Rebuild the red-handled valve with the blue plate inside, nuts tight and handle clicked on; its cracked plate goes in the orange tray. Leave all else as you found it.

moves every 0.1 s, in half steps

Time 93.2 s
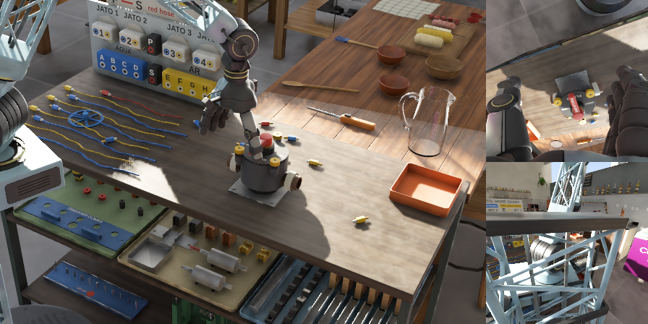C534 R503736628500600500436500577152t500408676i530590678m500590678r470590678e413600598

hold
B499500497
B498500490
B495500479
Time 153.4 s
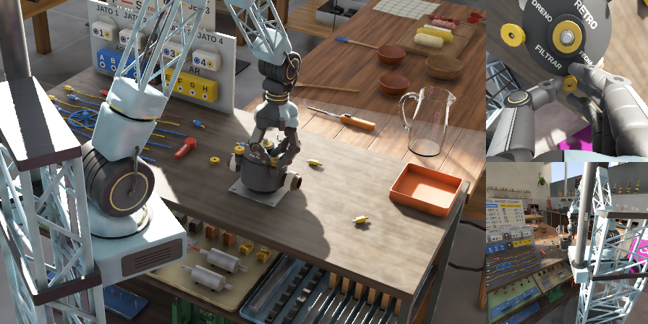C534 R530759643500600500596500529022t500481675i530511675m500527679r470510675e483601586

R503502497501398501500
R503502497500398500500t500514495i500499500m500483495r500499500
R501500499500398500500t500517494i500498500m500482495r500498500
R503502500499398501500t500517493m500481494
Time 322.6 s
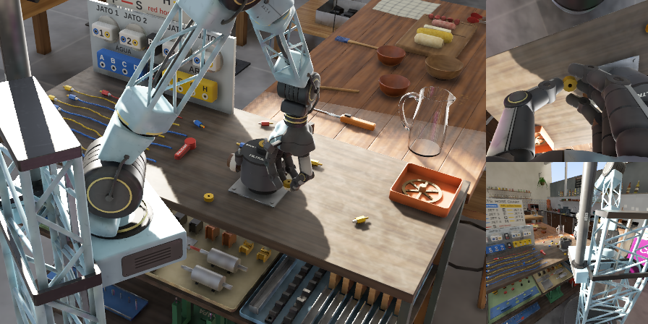C534 R540760622500600500428500570021t500482675i530510675m500527679r470509675e499603559

R477458545500394500500e507502468
R477460548501394501500e516506470
R474464551500396503500e521510476
R471466553500400503500
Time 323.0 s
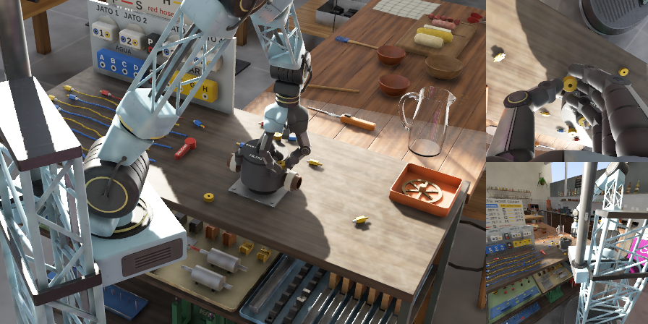C534 R534752631500600500400500503021t500482675i530510675m500527679r470509675e501603554

R468474556499408501500
R471484556500422500500
R475500546501446501500
R484516530501474501500i500499500m500477492r500499500
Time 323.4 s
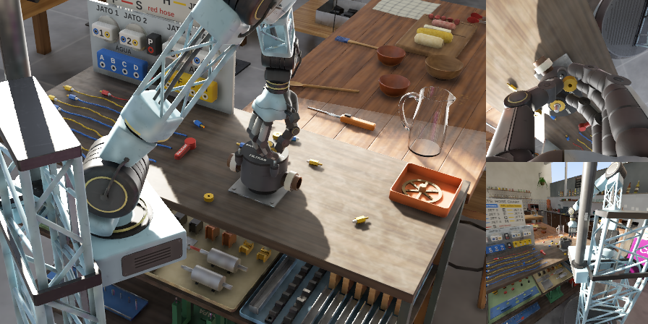C534 R529749642500600500410500456021t500482675i530510675m500527679r470509675e507607554

R493520513
hold
hold
hold
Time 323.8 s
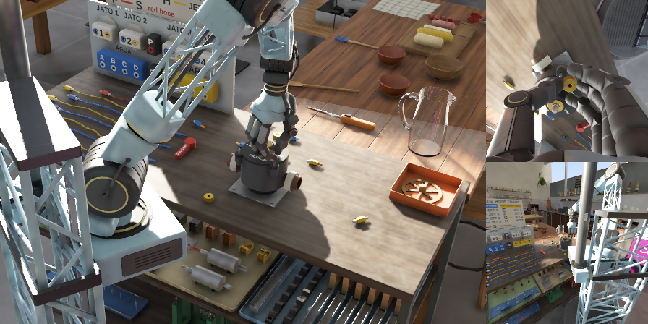C534 R528751642500600500411500455021t500482675i530509674m500527679r470509675e509608556

hold
R508502503
R514504506
R518508507
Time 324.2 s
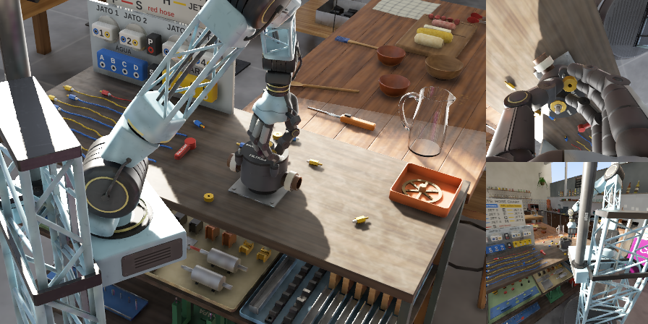C534 R530752643500600500411500455021t500482675i530509674m500527679r470509675e510609556

R517510506
R511514503
R506518503
R501520501
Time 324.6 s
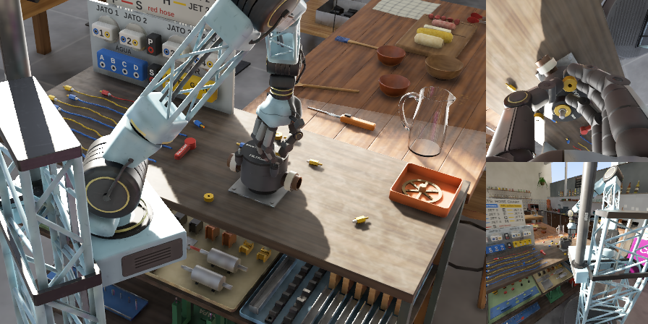C534 R532755644500600500411500455021t500482675i530509674m500527679r470509675e513611557

R500518500
hold
hold
R500500500
Rt500512496m500476491
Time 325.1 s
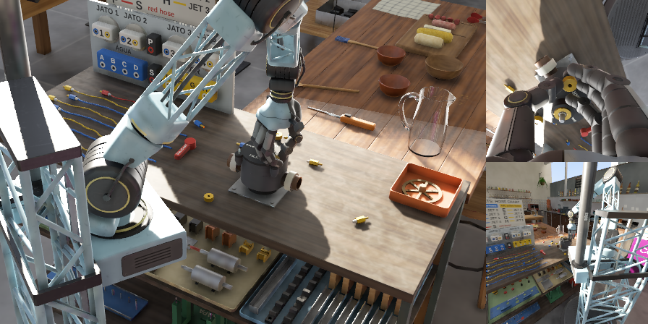C534 R532757644500600500411500455021t500482675i530509674m500527679r470509675e514612558

hold
R500502500
R500506500
R500508500500520500500
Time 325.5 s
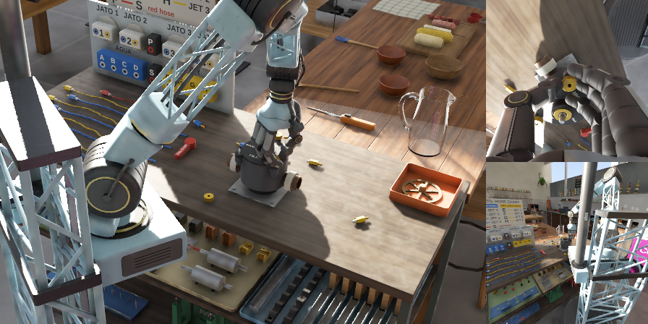C534 R532758644500600500411500455021t500481675i530509674m500526679r470509675e515612559

R500504497500556500500
R500502497499588499500
R500502497499602499500t500512495m500478493
R499502499501606499500t500512496i500501501r500501501
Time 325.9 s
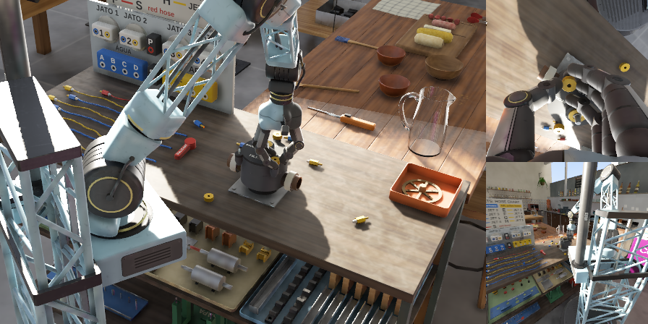C534 R532758644500600499400500506021t500481676i530509674m500525678r470509675e509609564

R497502497501606499500m500479494
R497502497499606499500
R499502499499606499500t500511496m500482495
R497502500500606500500t500510496i500501500m500483495r500501500
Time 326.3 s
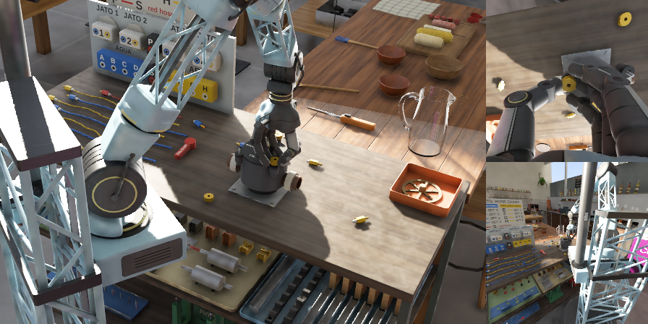C534 R532758643500600500431500572021t500480676i530510675m500525678r470510676e500605571

R497502500501606499500t500509497r500502500
R497504500500604500500t500509497i500502500m500484495
R497502500499602499500m500482495
R499504501499602499500t500511496i500500501m500481494r500499500
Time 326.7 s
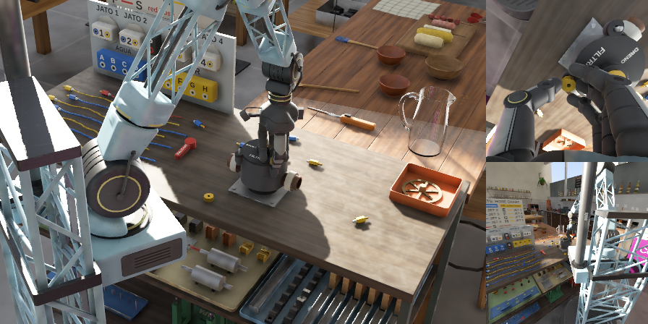C534 R531758643500600500497500600022t500479676i530511675m500524678r470511676e493602577

R496504501500602500500t500512496i500499500
R497502500500602500500t500513495
R499502501500600500500
R497504503499600499500t500511496m500483495e481500524
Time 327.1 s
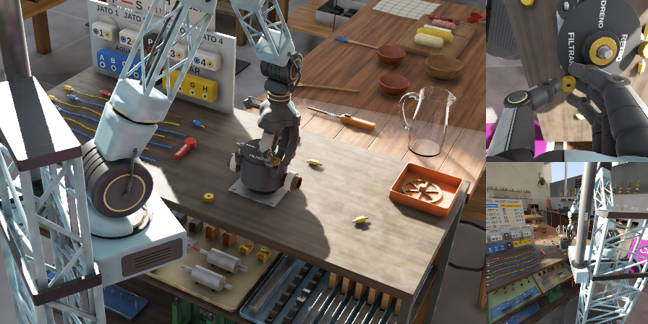C534 R531758643500600500563500578021t500479676i530511676m500524678r470510676e487601582

R497504503499600499500
R499502504500600500500
R499502504500600500500t500510496m500482494r500501500
R500502503500602500500i500501500
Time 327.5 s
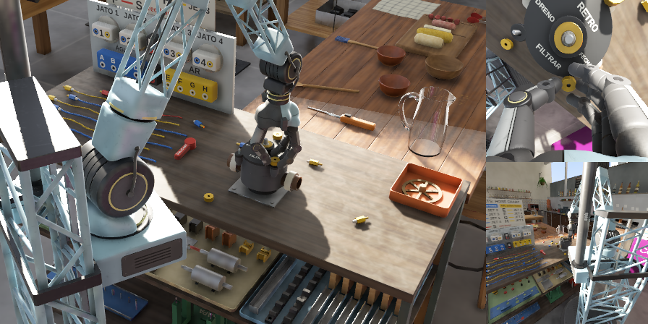C534 R530758644500600500598500518021t500479676i530511676m500524679r470510676e483601586

R500502503500602500500
R500502503500600500500
R500502503500600500500t500513496i500499500m500481494r500499500
R501502504500600500500t500514495i500498499m500480493
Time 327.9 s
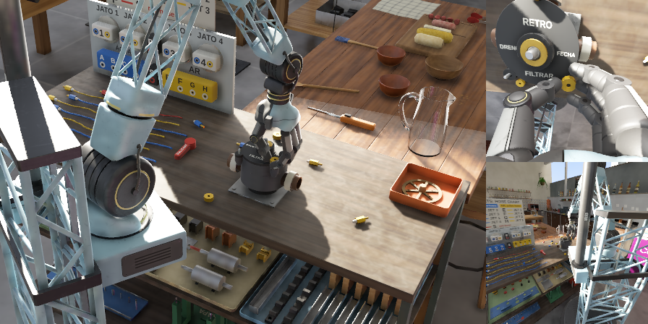C534 R531758644500600500586500449021t500479676i530511676m500524678r470511676e478601591

R501502504500600500500r500498499
R503502503500600500500t500513495m500482494
R503502503500600500500t500512496r500500499
R503502503500596500500t500511496i500501501r500501501
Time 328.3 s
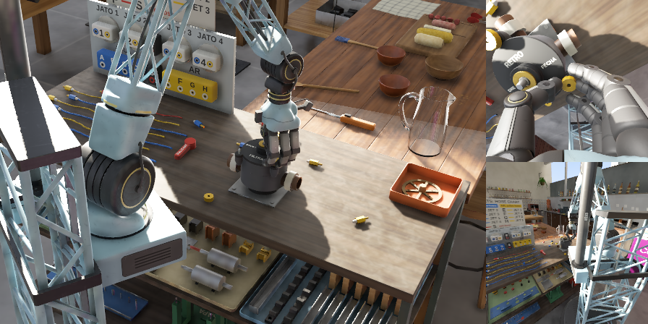C534 R531758645500600500532500405021t500480676i530510675m500525679r470509675e474601596

R501502501500588500500m500481494r500501501
R501502501500566500500t500505498m500490497
R501502501500536500500t500499500i500499499m500499500r500499499
R500502500500514500500i500500499m500501500
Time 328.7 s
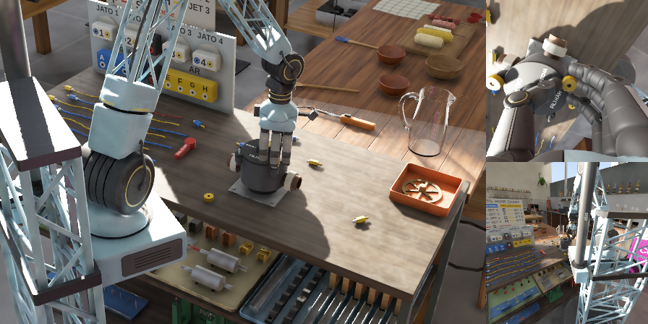C534 R531759645500600500485500401023t500480676i530511676m500526679r470510675e471602600

Rt500499500r500500499
Rt500499500i500502500r500502500
R500500500t500498500i500502500m500501500
Rt500494500i500506501m500504500r500506501
Rt500491500i500513502m500508499r500513502
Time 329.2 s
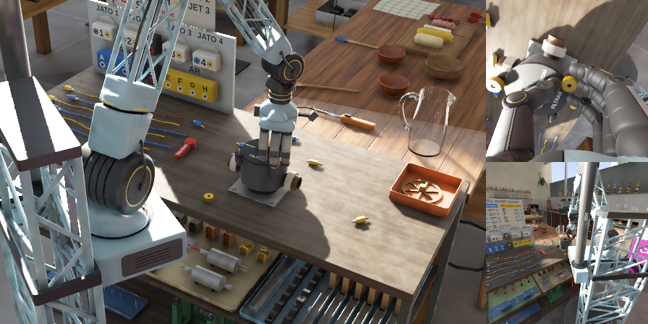C534 R531759645500600500484500401028t500477676i530513675m500529679r470512675e471602600

Rt500490500i500515503m500508499r500516503
R500500500500498500500i500513502m500504499r500513502
R499492501500478500500t500496500m500500499r500508502
R497480500500446500500m500498500r500504501
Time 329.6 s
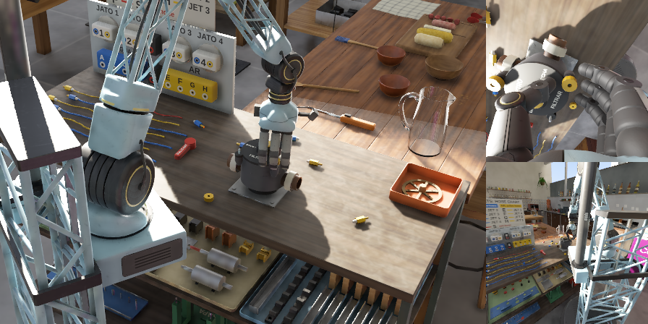C534 R531758645500600500489500401043t500468676i530528678m500535678r470527678e471602599

R499474499500420500500i500502500m500497500
R497478497500406500500m500497501r500502500
R499488499500400500500m500497500
R499496499500400500500
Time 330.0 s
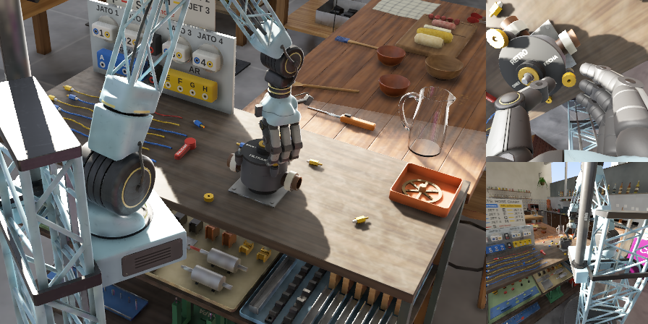C534 R531754645500600500549500413041t500467676i530530678m500532678r470530678e472599593

R499500499499402501500
R499500499499402501500m500499500
R497500497500402500500
R499500496501402501500
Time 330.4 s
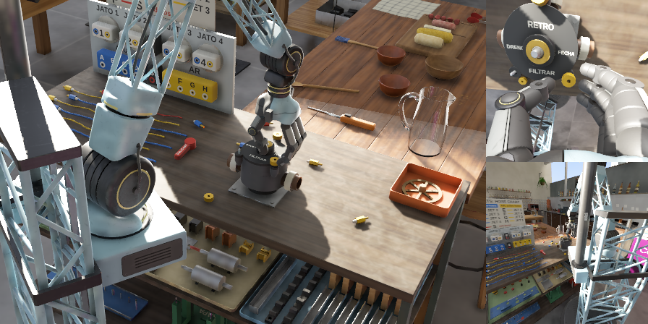C534 R530754644500600500594499465040t500467676i530530678m500530678r470530678e476599589

R499500496501402501500
R501500499499402501500
R500500497500402500500e526502475
R500500497500402500500
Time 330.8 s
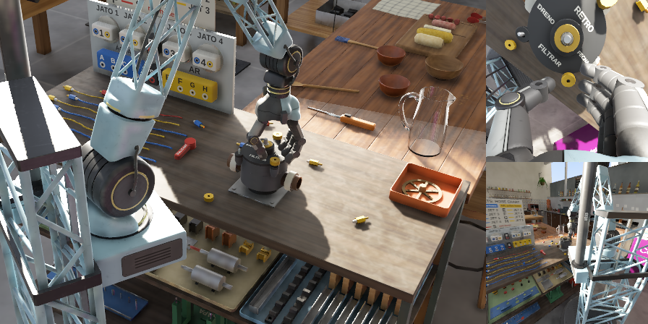C534 R530754644500600500594500533039t500467676i530530678m500530678r470530678e480599585

R501500496501402501500
R501500499500402503500
R503500500499402501500
R501500499500404500500
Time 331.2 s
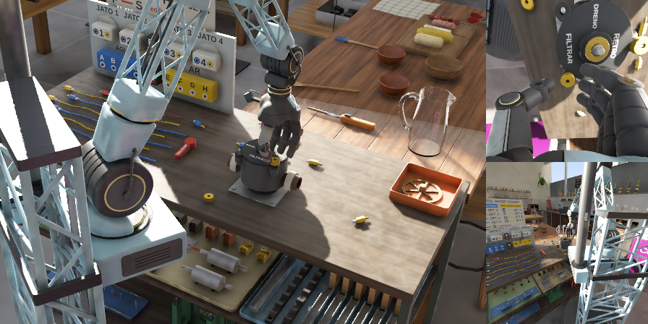C534 R531754644500600500552500586039t500467676i530530678m500530678r470530678e485600580

R501500499500404500500
R501500499500402500500
R504500499500400500500
R503500500500400503500
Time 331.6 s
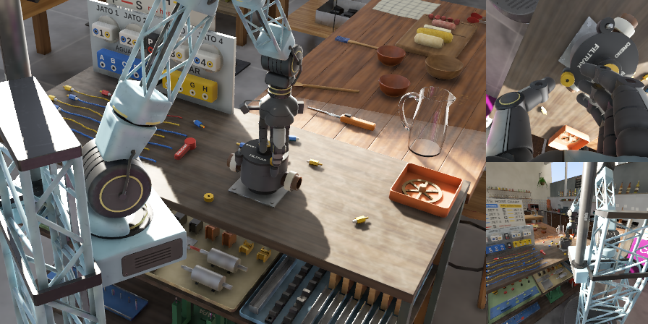C534 R531754643501600500485500599039t500467676i530530678m500530678r470530678e489600576

R503500500500400503500
R504500501500398500500
R501498501500398500500
R500498500500398500500
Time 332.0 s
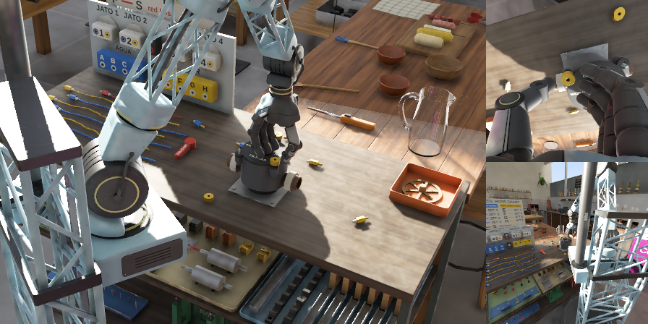C534 R531754644500600500424500564039t500467676i530530678m500530678r470530678e495602571

R501500501500398500500
R501500501500398500500e540516466
R500500503500398500500
R501500501500404503500
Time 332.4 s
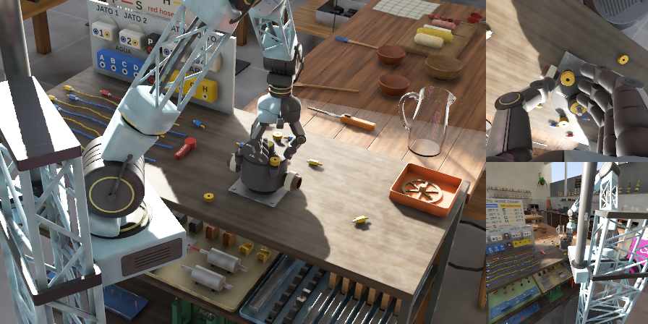C534 R532754644501600500400501498039t500467676i530530678m500530678r470530678e503605565

R500500500500414503500
R500508500500440500500
R500520500500472500500t500502499r500499500
R499524501t500505499i500497500m500496500r500496500
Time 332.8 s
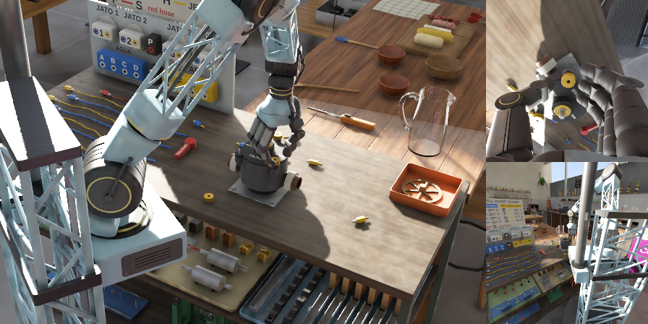C534 R532755644500600500411500455039t500468676i530530678m500530678r470530678e509609561

R499522501t500508500i500494500m500493500r500492500
R500514500t500510500i500490500m500490500r500490500
Rt500505500i500495500m500495500r500494500
Rt500505500i500496500m500501500r500495500
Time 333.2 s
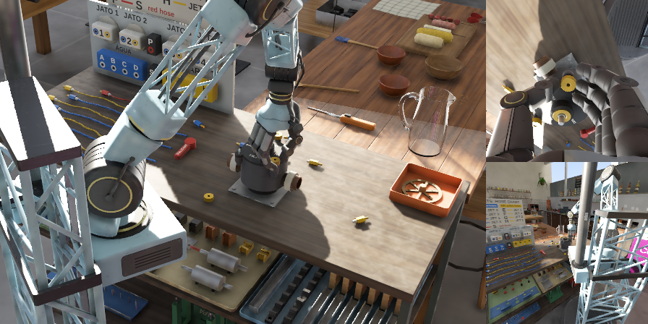C534 R531759644500600499410499455025t500476676i530522678m500525679r470521678e511610562

Rt500501499i500501500m500498499r500499499
Rt500508497i500497499m500494498r500496498
R500500500501508499500t500514494i500494498m500489497r500493497
R500500497501542499500t500517493i500491497m500487496r500492497
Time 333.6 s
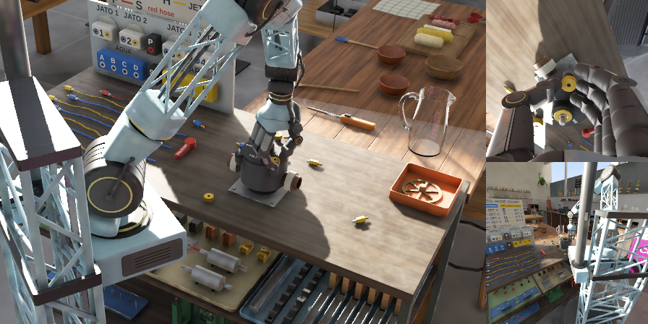C534 R532759644500600500409500460022t500480674i530518676m500525678r470516676e511610563

R500498497500576500500
R497498497500598500500m500486496r500496499
R497500497500604500500i500498500
R496500496499606499500m500485496
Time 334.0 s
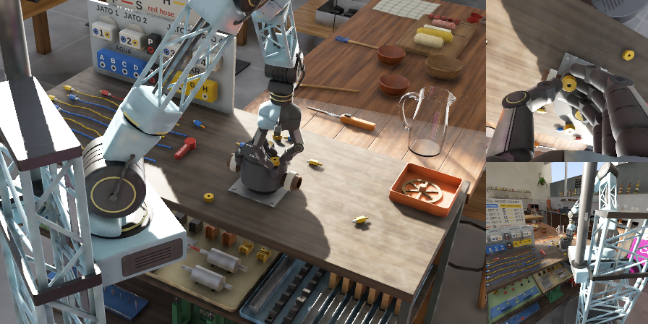C534 R532759644500600500403500526022t500481674i530513675m500525678r470511675e504606568

R494500497499606499500t500515494r500499500
R494500497500608500500i500499500
R494500500500608500500
R494500500500606500500m500485496r500499500
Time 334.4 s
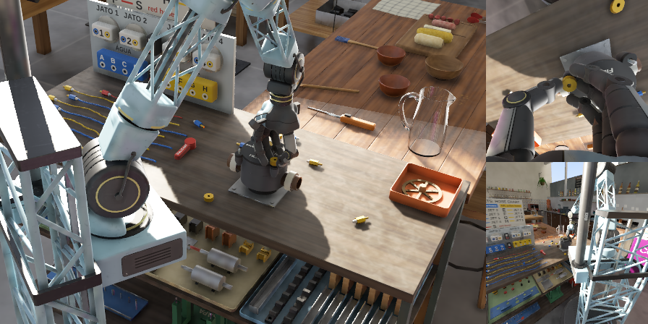C534 R532759643499600500447500585021t500481674i530512675m500525678r470510675e497603574

R493500501499606499500
R493500501499604499500
R494500503499604499500
R494500503500602500500t500514495r500501500
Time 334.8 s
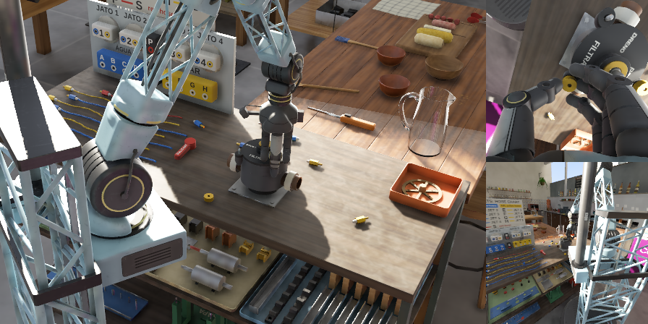C534 R531759643500600500517500599021t500481674i530512675m500526678r470509675e490602580

R496500504500602500500
R496500504500602500500t500513496r500501501
R496500507499602499500t500512496i500501501m500485496
R497500506499600499500t500511496r500501501
